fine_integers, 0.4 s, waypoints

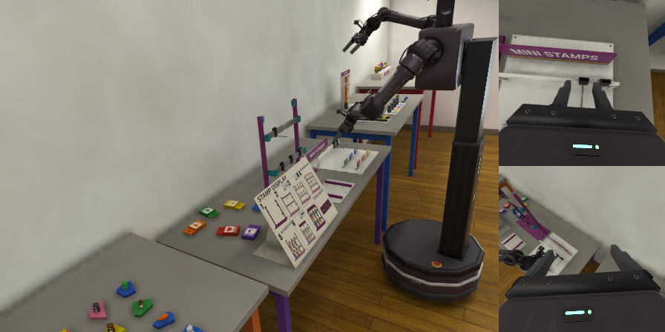R 628 -225 582, 51 54 -66, 75 -66 4, 110. L 566 53 105, 58 9 -81, 13 -99 -1, 42. Base. Camera -366 1824 800, 64 -66 -39, -75 -65 -11
62846,-22491,58160,-23747,-10946,-10912,11000,56629,5341,10504,-29331,-1774,-9535,4150,0,0,0

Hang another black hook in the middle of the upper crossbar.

62841,-22399,58141,-23763,-10953,-10822,11000,58162,4801,7992,-29394,-1778,-9552,4150,8,-3,-5
